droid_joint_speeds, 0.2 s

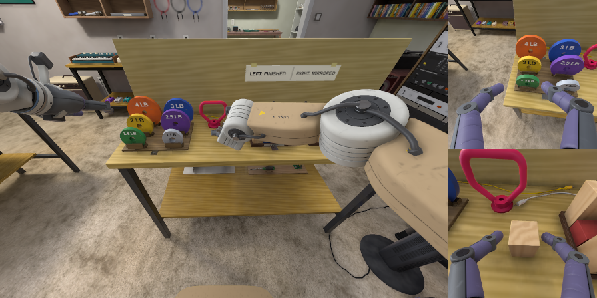R joints 102 -11 -115 58 -50 -32 -114, 654 -14 45, 84 3 -55, 4 -100 0, 61, tips 0 -39 146, 0 39 147. L joints 150 49 -120 126 -74 -17 -98, 501 353 220, 79 14 -59, 18 -98 0, 60, tips 0 39 146, 0 -37 147. Torso joints 366. Base. Head 0 41. Camera 121 2 422, 75 0 -66, 0 -100 0

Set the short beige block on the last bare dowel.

[0.00, 0.00, 0.00, 0.00, 0.00, 0.00, 0.00, 0.62, 0.000, 0.046, 0.000, 0.000, -0.045, 0.000, 0.00, 0.00, 0.00, 0.00, 0.00, 0.00, 0.00, 0.52, 0.000, 0.000, 0.000, 0.000, 0.000, 0.000, 0.000, 0.000, 0.000, 0.00, 0.00, 0.00]
